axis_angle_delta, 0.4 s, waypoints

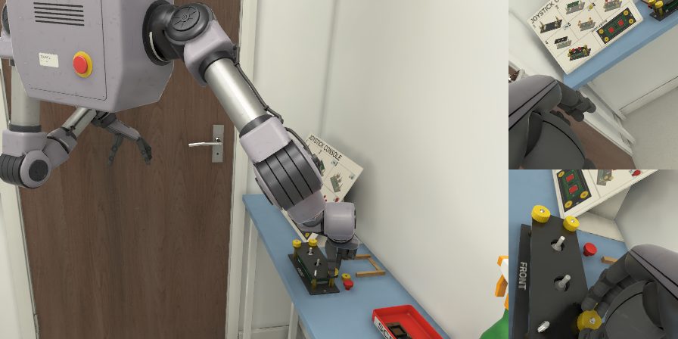R 281 -504 863, 0 0 -100, 100 4 0, 16, tips 12 32 124, 22 62 125, 5 64 126, -12 43 55, -28 40 50. L 320 190 1019, 0 0 -100, -70 72 0, 96, tips 15 12 123, 26 -105 124, 5 -106 125, -16 -106 122, -40 -102 103. Base. Camera -721 -684 1484, 87 37 -34, 41 -91 6

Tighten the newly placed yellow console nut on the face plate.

right position: 0.0 -0.1 0.0; rotation: -0.31 0.17 -0.94 0.3; gripper: 2.0; thumb: 0.0 -0.3 0.0; index: 0.0 0.2 0.0; middle: 0.0 0.2 0.0; ring: 0.0 0.0 0.0; little: 0.0 -0.1 0.1
left position: 0.0 0.0 0.0
base: 0.0 0.0 0.0
